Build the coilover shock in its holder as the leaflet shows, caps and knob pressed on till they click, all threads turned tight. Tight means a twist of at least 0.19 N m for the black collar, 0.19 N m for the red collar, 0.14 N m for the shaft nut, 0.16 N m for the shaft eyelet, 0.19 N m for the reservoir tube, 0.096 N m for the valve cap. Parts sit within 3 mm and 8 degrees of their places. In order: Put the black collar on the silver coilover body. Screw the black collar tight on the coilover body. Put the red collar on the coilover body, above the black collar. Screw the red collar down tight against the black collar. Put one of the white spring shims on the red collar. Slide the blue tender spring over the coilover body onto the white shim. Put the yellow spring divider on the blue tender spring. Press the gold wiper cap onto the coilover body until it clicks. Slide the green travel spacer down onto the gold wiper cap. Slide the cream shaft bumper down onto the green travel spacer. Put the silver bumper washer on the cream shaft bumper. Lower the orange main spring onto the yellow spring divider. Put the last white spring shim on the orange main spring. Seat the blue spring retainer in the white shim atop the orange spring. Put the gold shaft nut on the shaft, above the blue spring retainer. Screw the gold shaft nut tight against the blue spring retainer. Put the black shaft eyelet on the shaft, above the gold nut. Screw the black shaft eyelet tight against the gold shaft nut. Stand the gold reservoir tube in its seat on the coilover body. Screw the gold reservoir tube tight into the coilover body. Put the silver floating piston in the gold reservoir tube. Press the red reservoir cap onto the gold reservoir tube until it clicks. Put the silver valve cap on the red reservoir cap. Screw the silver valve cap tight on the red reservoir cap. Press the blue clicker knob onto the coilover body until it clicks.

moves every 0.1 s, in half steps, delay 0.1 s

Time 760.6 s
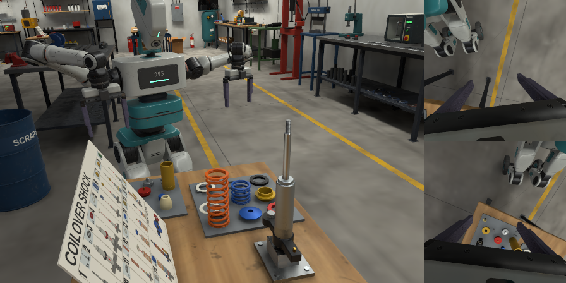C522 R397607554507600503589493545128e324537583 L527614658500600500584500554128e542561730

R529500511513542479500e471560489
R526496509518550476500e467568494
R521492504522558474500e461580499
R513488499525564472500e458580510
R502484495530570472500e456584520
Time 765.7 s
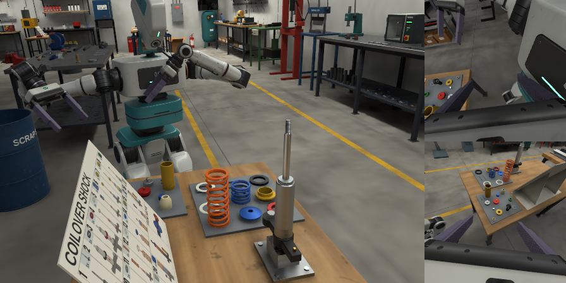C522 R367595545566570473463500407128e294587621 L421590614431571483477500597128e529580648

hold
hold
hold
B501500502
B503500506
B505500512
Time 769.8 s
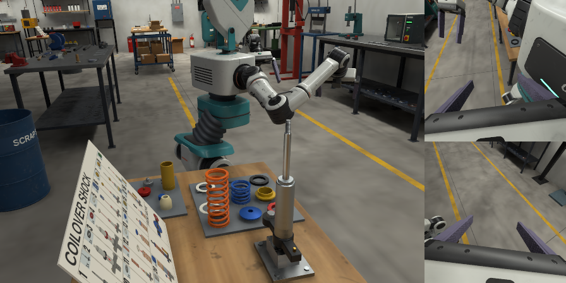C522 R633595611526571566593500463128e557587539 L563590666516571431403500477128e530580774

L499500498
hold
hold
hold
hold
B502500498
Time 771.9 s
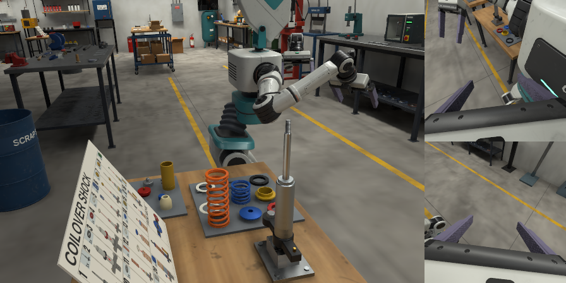C522 R642595574552570548568500426128e543587542 L603590653485571431402500521128e620579764

B553496426
B555496424
B557496422
B558496420
B559496418
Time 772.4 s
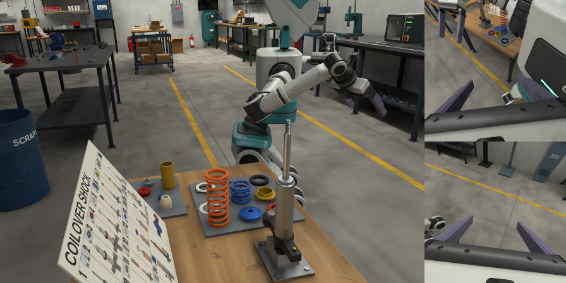C522 R639595546565570528540500408128e535587547 L627590633464571439414500552128e674579737

B560495417
B560495416
B560495415
B561495415
B561495416
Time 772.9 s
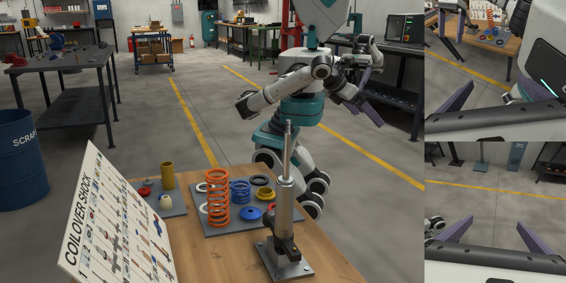C522 R626595520571570506509500400128e528587554 L643590606446571454436500577128e721579690

B560496417
B559496417
B559496418
B558496420
B556496422
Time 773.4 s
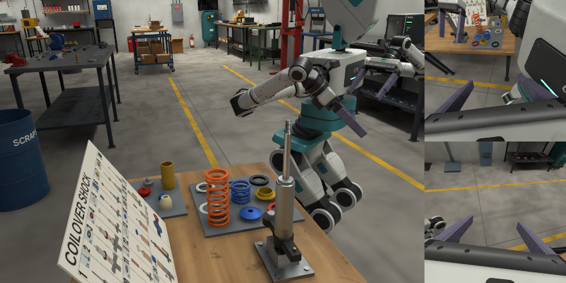C522 R609595502570570486480500402128e524587564 L650590580435571471460500592128e750579632

B554496425
B552496427
B550497430
B548497433
B546497437
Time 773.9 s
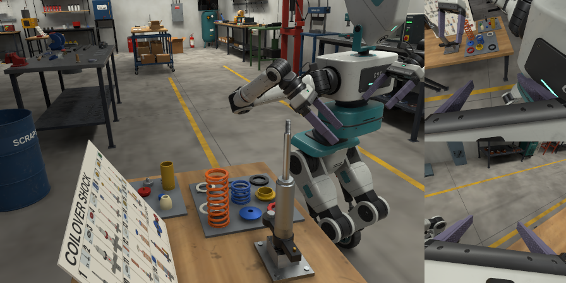C522 R586595490562570466452500412128e523587573 L648590552430571492489500599128e759579577

B543498441
B540498445
L501500502 B536498449
B533499454
R500500500 B530499459
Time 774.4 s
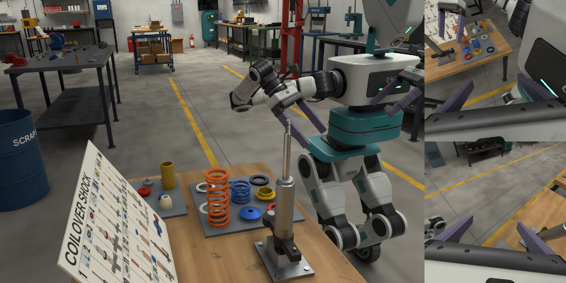C522 R569595485554570454436500423128e524587579 L642590534430571506509500600128e756580535

B527499463
B523499468
R500500500 B519500473
B515500479
R502500499 B511500484
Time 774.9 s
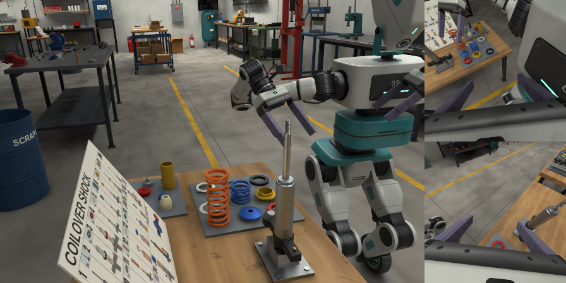C522 R560595484549570449428500431128e525587583 L638590525430571513519500598128e750580511

B507500490
B504500495
hold
L502500499
hold
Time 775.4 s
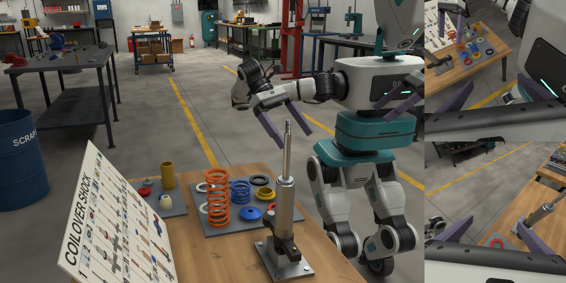C522 R559595484548571448427500432128e526587583 L638590524431571514521500598128e749580508

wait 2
B501500499
B504500494
B509500486
B515500476
B521499467
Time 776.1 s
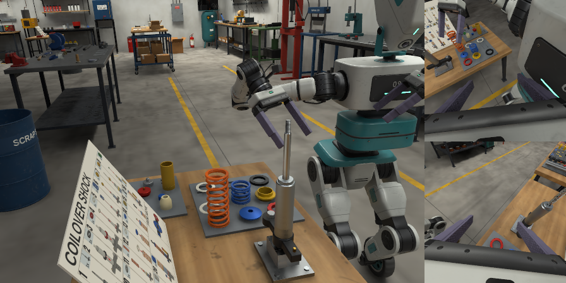C522 R556595484547570447425500434128e526587585 L636590522431571516523501597128e747580500

R498500501 B527499459
B532499451
B536498444
L498500501 B540497438
R498502501 B543497433
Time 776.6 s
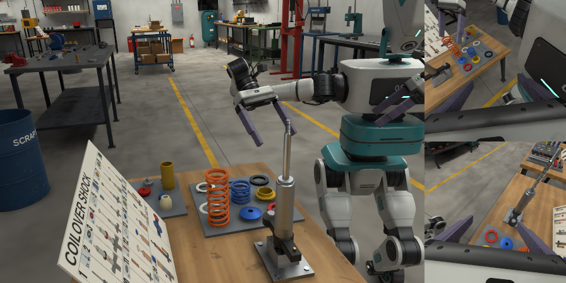C522 R538595488535570438413500451128e529587593 L624590508436571530543500590128e729580467

B546497428
B548497424
B550497422
B551496421
B551496420
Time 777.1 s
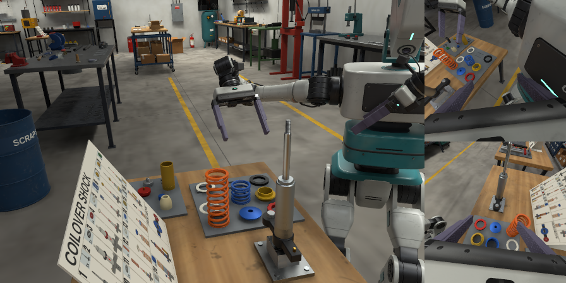C522 R515595500515570431402500478128e537587603 L603590494447571547567500574128e691580424

B551496420
B549496422
B548497425
B545497429
B542497434
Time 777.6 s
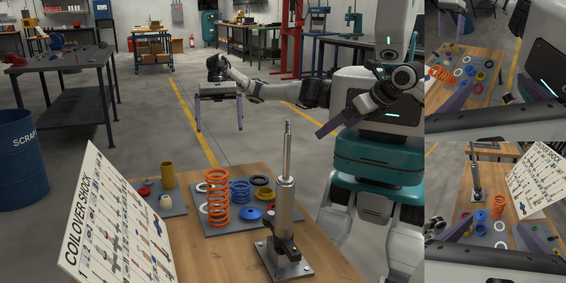C522 R496595519495570429400500507128e547587610 L579590487464571561586500551128e643580394

B539498440
B535499446
B530499453
R500500500 B525499461
R500500500 B519499470
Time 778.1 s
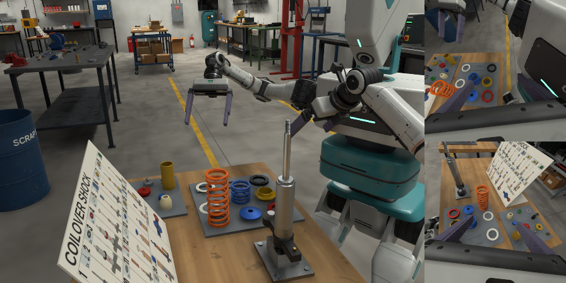C522 R487595534481570432404500527128e555587613 L562590487476571567594500533128e606580383

B514500478
L502500499 B508500487
R501500497
hold
hold
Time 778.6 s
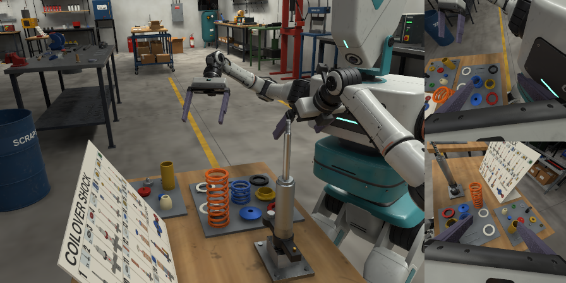C522 R485595537478570433405500531128e556587614 L558590487479571568596500529128e598580381

hold
L478508510503500501493
L453518522507498501480
L429530533510496501500
L416536543512496505466
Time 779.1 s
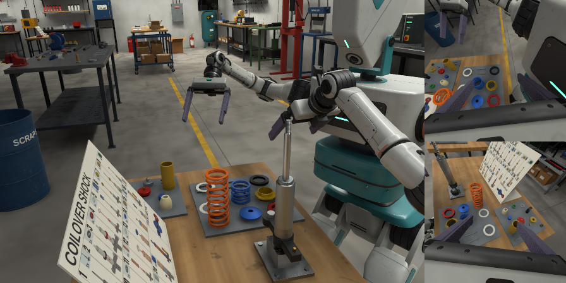C522 R485595537478571433405500531128e556587614 L549594491478568570595499530108e594584385

L418546554513496506500
L429556561515494505500
L451564567515494505500
L471570574513494506500
L495578581513494506500
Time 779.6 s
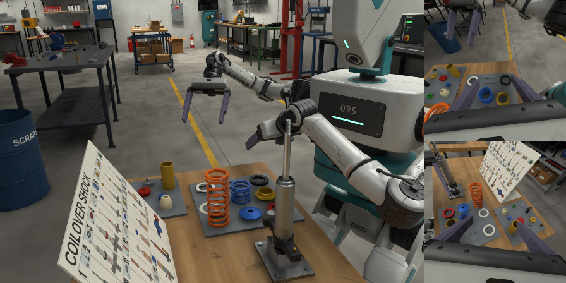C522 R485595537478571433405500531128e556587614 L533608506473558577594499533093e588598397

L513584584512496505497
L524588587512496505497
L528590585512496505497
L521588573509496504500
L508582555
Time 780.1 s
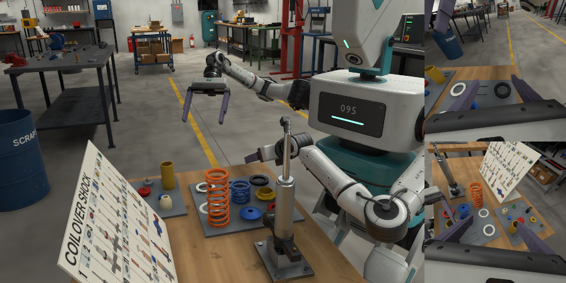C522 R485595537478571433405500531128e556587614 L537632529468549581593500537090e591618410

L502568536
L498548522501500502500
L498526508
hold
hold
